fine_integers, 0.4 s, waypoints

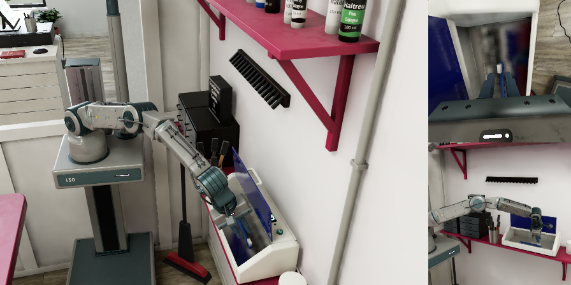R 622 513 85, -3 43 -90, 11 -90 -43, 21. Camera 1518 269 944, -85 14 -51, 16 99 1
62173,51265,8544,-26910,-1524,76,2132

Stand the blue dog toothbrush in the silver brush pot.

61846,53163,4232,-26915,-1529,85,2132
